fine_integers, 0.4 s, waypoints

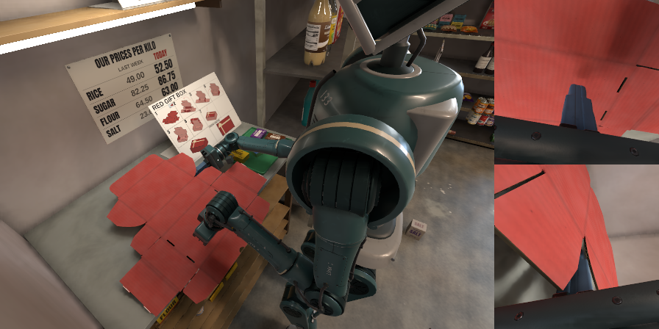R 574 21 62, 36 89 -28, 10 26 96, 0. L 373 221 61, 41 -5 -91, 12 99 0, 0. Base. Camera 51 514 698, 37 -65 -66, -89 -46 -5
57437,2149,6186,4468,22981,17212,0,37341,22113,6101,1580,27120,-389,0,0,0,0

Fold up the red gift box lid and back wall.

57423,2136,6205,4462,22978,17218,34,41370,20658,3400,1510,25777,-432,44,-5,-1,0
